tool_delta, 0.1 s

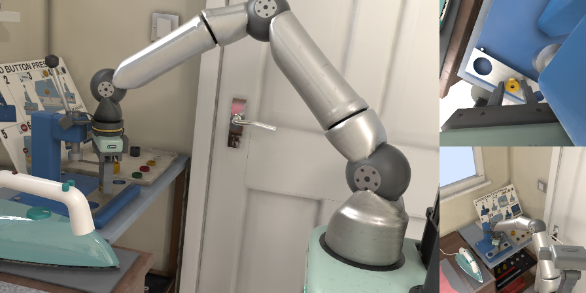R -219 390 952, 0 100 0, -40 0 92, 36. Base. Camera 445, 3 28 96, 99 -11 0

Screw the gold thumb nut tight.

R500500499500500513490 B500500500
